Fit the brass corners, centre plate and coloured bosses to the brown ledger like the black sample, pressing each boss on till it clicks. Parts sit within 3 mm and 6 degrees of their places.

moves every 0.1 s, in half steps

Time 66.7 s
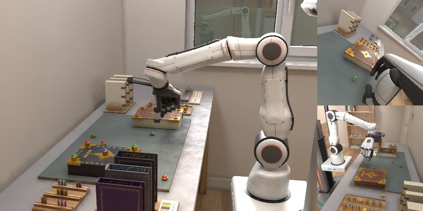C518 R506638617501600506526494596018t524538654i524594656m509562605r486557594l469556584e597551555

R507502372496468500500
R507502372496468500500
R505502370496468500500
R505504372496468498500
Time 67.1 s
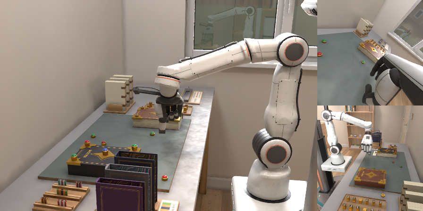C518 R507639588499600507502493600018t524538654i524594656m509562605r486557594l469556584e611551553

R507508372496468498500
R507510372494468498500
R505510372494470500500
R505512372496470500500
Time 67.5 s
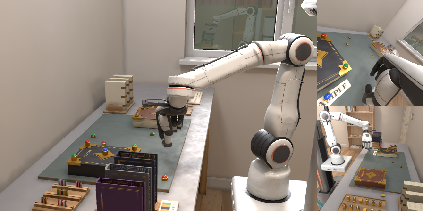C518 R508641560498600506479493597018t524538654i524594656m509562605r486557594l469556584e616551556

R505516372496470498500
R505522378494472498500
R503530382494474498500
R503536406496480500500
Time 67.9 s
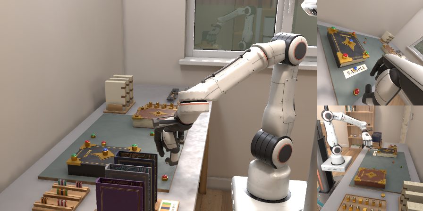C518 R509646534498600506460494591018t524538654i524594656m509562605r486557594l469556584e611551557

R503540436496486500500
R502534468494490498500
R500522488
R498510498
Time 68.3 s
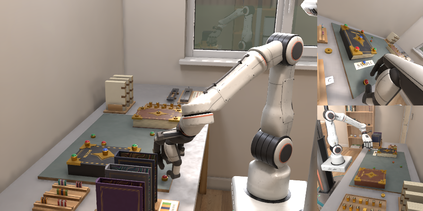C518 R509653528498600504454495589018t524538654i524594656m509562605r486557594l469556584e607551555

hold
hold
hold
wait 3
R500500504
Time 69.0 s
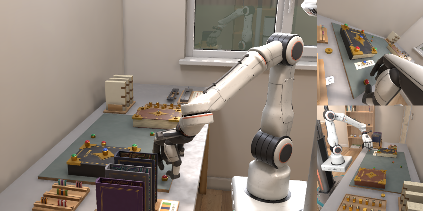C518 R509653528498600504454496589018t524538654i524594656m509562605r486557594l469556584e607551555

hold
hold
R498512504t500502500i500499500
R494522506t500505500i500495500
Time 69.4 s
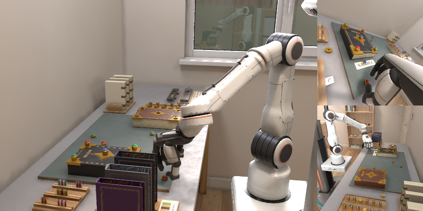C518 R509655528498600504454496589017t524539654i524594656m509562605r486557594l469556584e607551555

R496524504t500505500
R498518502i500495500
R500510502t500502500i500495500
hold
